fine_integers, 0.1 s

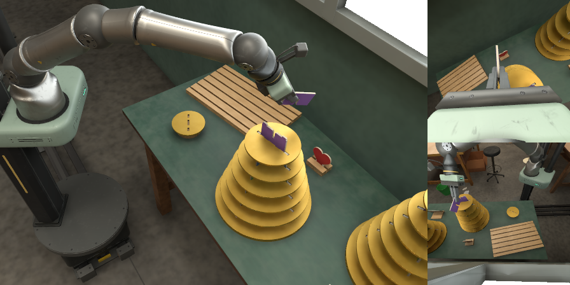R 787 -205 376, 56 24 -79, 23 -96 -13, 4. Base. Camera 563 -940 1054, 2 65 -76, 100 -3 0
78729,-20455,37566,-27910,-2718,-9070,419,0,0,0

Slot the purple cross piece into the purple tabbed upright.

76473,-23931,39268,-26443,-5294,-10429,38,5,-4,-2
